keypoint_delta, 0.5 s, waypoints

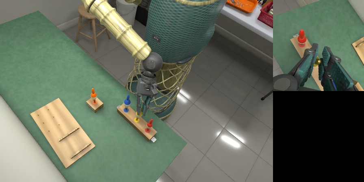R 122 767 416, -8 85 -52, -100 -8 3, 12. Base. Camera 1735, 11 82 56, 99 -13 0

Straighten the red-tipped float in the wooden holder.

R500500500515502499485500500 B500500500
